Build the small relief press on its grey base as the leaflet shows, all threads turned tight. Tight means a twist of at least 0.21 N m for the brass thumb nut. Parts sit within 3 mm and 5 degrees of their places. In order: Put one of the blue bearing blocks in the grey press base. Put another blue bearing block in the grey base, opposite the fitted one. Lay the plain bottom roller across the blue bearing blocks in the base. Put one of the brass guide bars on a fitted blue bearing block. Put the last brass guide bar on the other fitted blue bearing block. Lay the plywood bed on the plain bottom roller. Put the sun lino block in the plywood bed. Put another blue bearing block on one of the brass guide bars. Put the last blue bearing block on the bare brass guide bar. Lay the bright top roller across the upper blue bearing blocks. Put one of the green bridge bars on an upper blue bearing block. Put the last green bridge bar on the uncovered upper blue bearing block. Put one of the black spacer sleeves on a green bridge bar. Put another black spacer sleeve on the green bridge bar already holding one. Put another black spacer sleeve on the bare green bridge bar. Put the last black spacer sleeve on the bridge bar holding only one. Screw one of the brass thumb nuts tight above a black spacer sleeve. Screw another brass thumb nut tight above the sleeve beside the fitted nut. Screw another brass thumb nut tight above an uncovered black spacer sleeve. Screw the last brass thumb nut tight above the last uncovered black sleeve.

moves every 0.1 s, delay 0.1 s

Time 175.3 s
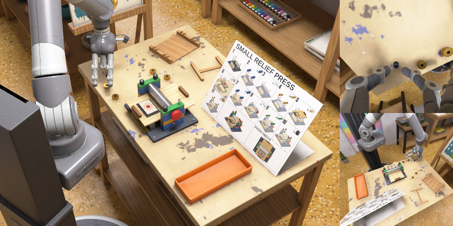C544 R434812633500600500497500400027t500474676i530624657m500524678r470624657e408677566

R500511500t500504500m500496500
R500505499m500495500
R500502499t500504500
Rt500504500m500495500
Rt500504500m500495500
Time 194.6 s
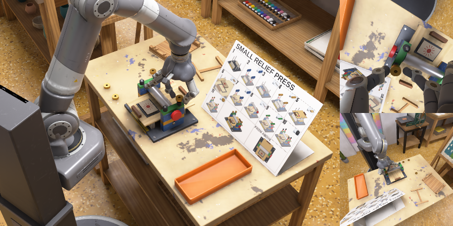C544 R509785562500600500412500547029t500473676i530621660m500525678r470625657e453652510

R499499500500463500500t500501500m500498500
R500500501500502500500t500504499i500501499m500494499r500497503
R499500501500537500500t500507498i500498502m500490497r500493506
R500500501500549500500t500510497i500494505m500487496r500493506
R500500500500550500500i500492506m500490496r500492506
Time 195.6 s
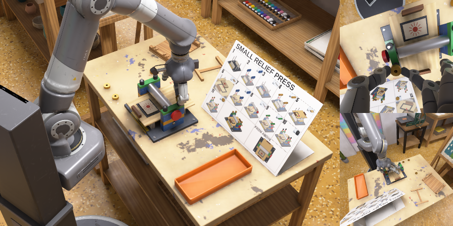C544 R509785562500600500496500600021t500476676i530606671m500520677r470608670e450652514

R500500501500549500500i500495503r500492505
R500500500500549500500i500496502m500491497r500493504
R500500500500550500500
R501500501500550500500t500508497m500491497
R501500501501549500500i500497501r500498501
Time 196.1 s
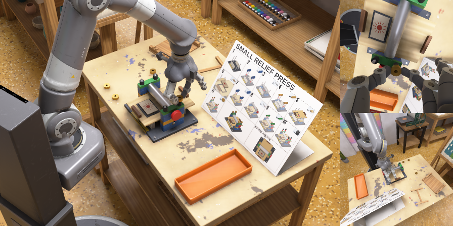C544 R509785561500600499580501560021t500476676i530600674m500520677r470599675e448652518

R501500500501549500500m500492497r500498501
R500500500500550500500i500497501m500491497
R500500501500549500500t500509497i500497501
R501500500500549500500i500497501m500490497r500499500
R501499500500549500500
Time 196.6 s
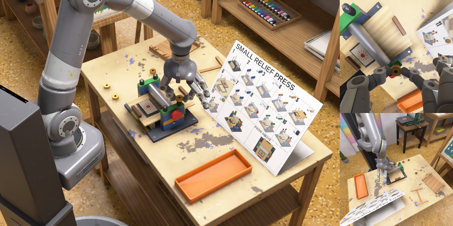C544 R509785561499600500595501468021t500476676i530595676m500520677r470597676e445652521

R501500500500549500500r500499500
R501500500500550500500r500498501
R500499500500550500500
R500500500500551500500
R500500500499552500500e496501505
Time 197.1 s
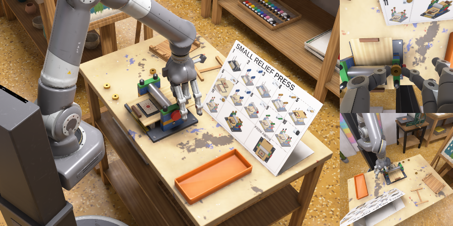C544 R509785561499600500536501407021t500476676i530594676m500520677r470595676e443652524

R500500500499552500500
R500500499500551500500
R500500500500551499500
R500500500500552500500t500506498m500493497
R500500500500552500500t500502499m500497499
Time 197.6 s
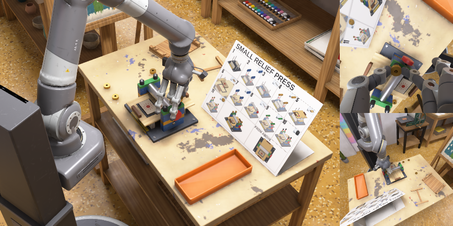C544 R508785561500600500432500427021t500476676i530594676m500520677r470595677e439653529

R500500500500550500500t500499500m500501500
R499500500500533500500t500498500m500502500
R499500500500512500500t500497500m500503500
Rt500496500m500504500
Rt500495500i500514493m500505500r500513493
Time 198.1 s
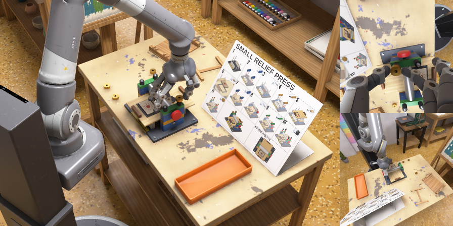C544 R508785561500600500405500469028t500473676i530594676m500524677r470595677e437654532

Ri500517491r500517491
Rt500498500i500517490m500503500r500517490
R500500500500499500500i500516489m500502501r500515489
R500500500500496500500i500514490r500511491
R500500499500480500500i500511492r500511491
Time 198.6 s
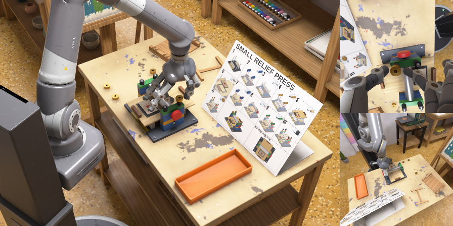C544 R508785561500600500406500466036t500469676i530619662m500528678r470617663e437654532

R501500499500460500500i500506495
R501500499500451500500
R501500499500449500500r500502498
R501499500500448500500i500502498
R501499500500448500500
